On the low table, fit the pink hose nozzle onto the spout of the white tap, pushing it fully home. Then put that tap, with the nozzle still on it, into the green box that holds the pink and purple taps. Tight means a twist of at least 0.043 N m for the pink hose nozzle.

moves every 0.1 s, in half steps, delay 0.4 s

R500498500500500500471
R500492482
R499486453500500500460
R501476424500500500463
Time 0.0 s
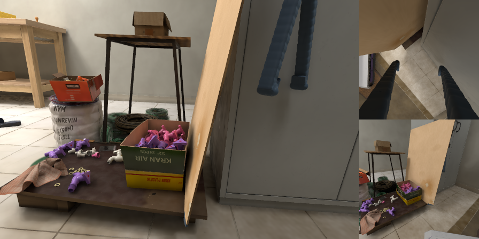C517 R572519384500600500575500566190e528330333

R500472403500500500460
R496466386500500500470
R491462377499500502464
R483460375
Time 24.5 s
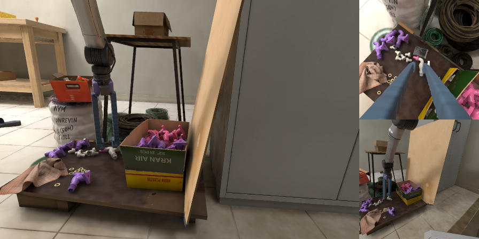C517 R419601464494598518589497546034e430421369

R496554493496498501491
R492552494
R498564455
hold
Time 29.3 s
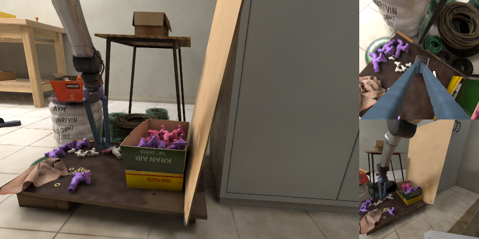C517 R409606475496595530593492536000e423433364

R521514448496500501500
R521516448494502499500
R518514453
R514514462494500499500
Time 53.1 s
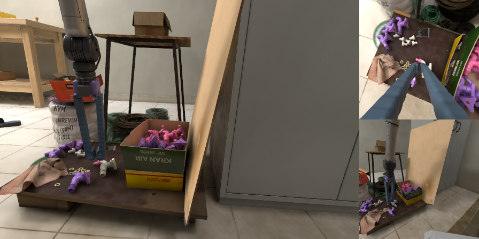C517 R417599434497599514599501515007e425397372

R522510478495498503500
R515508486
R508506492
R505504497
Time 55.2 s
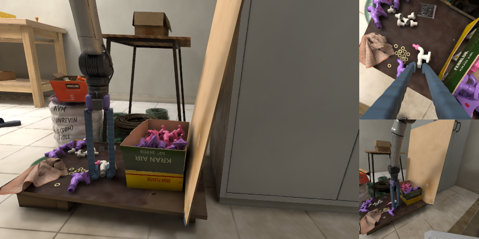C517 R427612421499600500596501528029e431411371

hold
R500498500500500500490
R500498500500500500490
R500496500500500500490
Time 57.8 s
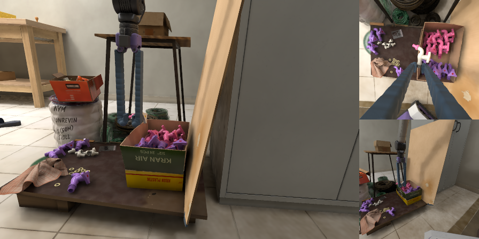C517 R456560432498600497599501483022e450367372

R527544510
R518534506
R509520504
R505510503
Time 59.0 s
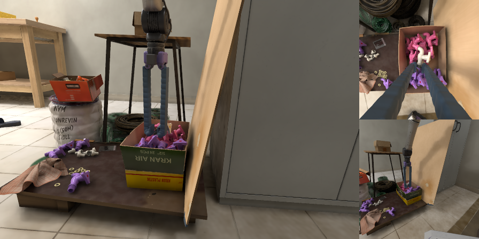C517 R477574440500600500596500473022e465385371

R500508500
R500508500
R500508500
R500508500
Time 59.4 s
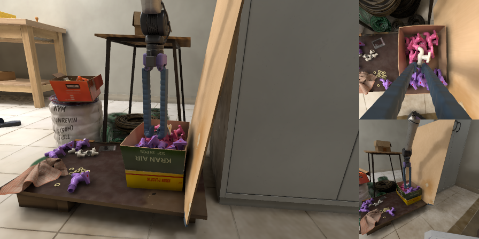C517 R477576440501600499596499473022e464388371

R500508500
R500508500
R500508500
R500494498
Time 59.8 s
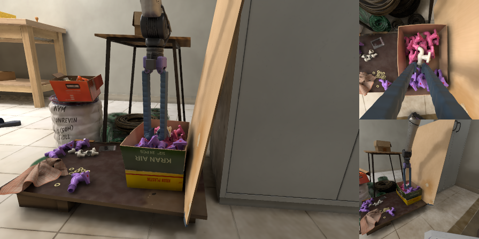C517 R477578440501600500596499473022e464390371

hold
R500492500
hold
hold
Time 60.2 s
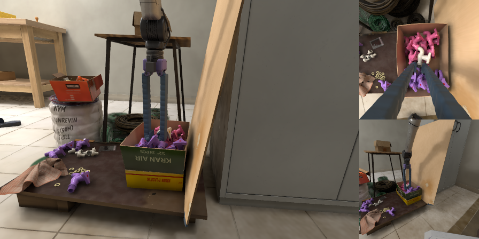C517 R477580440501600500596499472022e464392371

hold
R500496500500500500510
R500496500500500500507
hold
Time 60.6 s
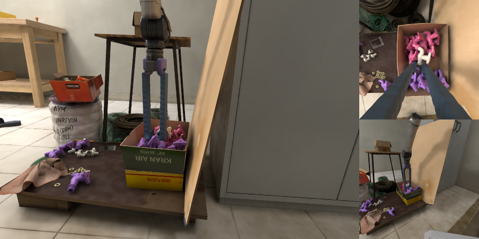C517 R477579440501600500596499473022e464392371

hold
R500498500500500500504
hold
R500486498
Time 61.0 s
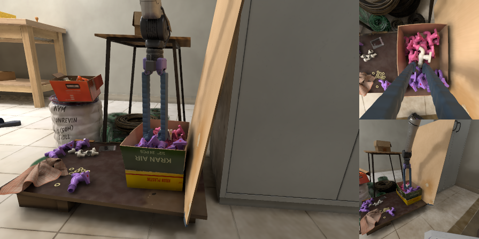C517 R477579440501600500596499473030e464391371

R499458494
R498428490
R497406486
R492396485498502500500
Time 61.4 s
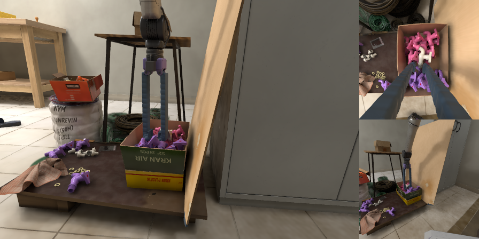C517 R477579440501600500596499473034e464392371

R486396483
R479408480496500501500
R477420479
R479432482496498501500
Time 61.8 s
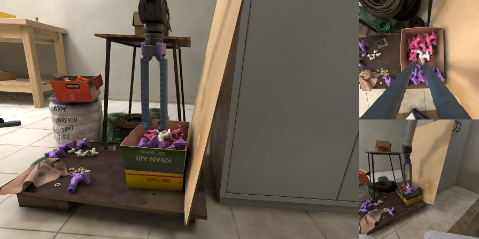C517 R476564438501600501596499472034e464376371

R484450485
R488466491
R492480494
R497488497
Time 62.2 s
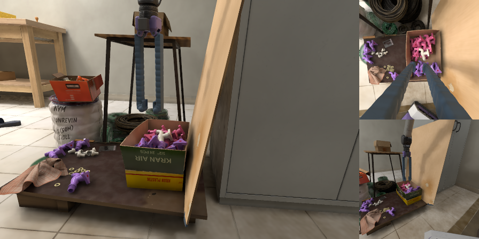C517 R473547434501600501596499472034e461355369

hold
hold
hold
hold
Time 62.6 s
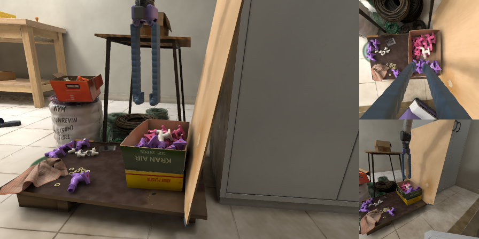C517 R470539432501600500596499473034e459348367

hold
hold
hold
hold
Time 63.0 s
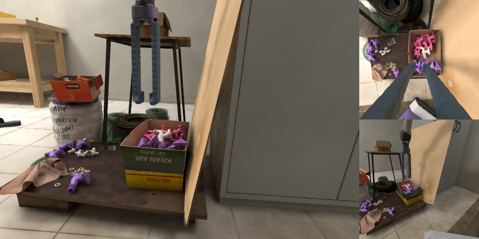C517 R469538432501600499596499473034e459348367

hold
hold
hold
hold
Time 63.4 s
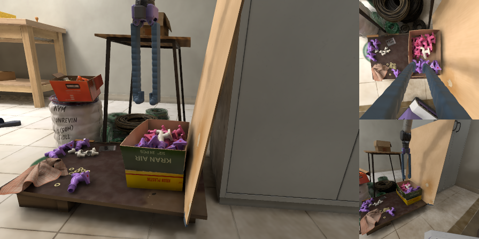C517 R470538432501600499596499473034e459348367

hold
hold
hold
hold
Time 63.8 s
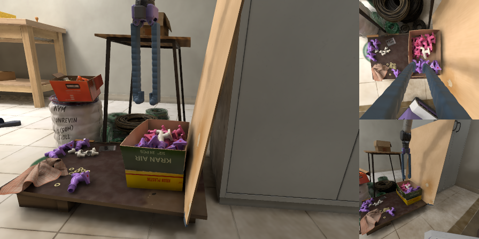C517 R470538432501600499596499473034e459348367

done
